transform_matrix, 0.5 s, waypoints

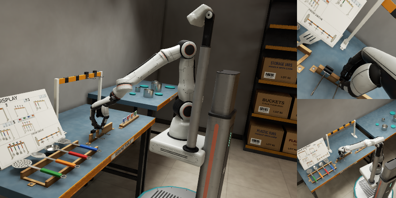R 460 311 74, 0 -1 -100, 99 16 -1, 11, tips 21 50 176, 33 83 178, 9 82 178, -14 57 90, -30 56 81. Base. Camera -424 1429 595, 45 -86 -23, -87 -48 10
matrix: -0.163 0.987 -0.005 0.460 0.987 0.162 -0.010 0.311 -0.009 -0.006 -1.000 0.074; gripper: 0.011; thumb: 0.021 0.050 0.176; index: 0.033 0.083 0.178; middle: 0.009 0.082 0.178; ring: -0.014 0.057 0.090; little: -0.030 0.056 0.081
base: 0.000 0.000 0.000

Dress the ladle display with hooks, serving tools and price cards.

matrix: -0.163 0.987 -0.005 0.473 0.987 0.163 -0.010 0.305 -0.009 -0.006 -1.000 0.165; gripper: 0.000; thumb: 0.023 0.069 0.171; index: 0.032 0.074 0.175; middle: 0.008 0.071 0.174; ring: -0.014 0.058 0.082; little: -0.030 0.058 0.075
